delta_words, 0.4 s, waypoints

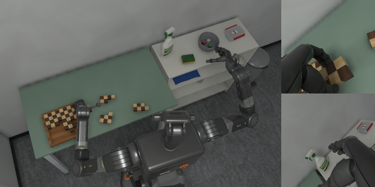R 438 1191 848, -78 44 44, 53 9 84, 96, tips 15 -12 123, 21 106 124, 4 106 125, -13 107 122, -28 104 102. L -319 1583 672, -1 100 1, 45 1 -89, 46, tips 15 -13 124, 24 -74 125, 6 -74 125, -10 -43 56, -22 -42 51. Base. Camera 1661, 3 89 45, 100 -3 0

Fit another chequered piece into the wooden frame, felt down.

R right 0 tipaway 0t500500500i500500500m500500500r500500500l500500500 L left 12 near 32 cw 30 tipright 1 close 15t501481497i499509499m500509498r500500500l500500500
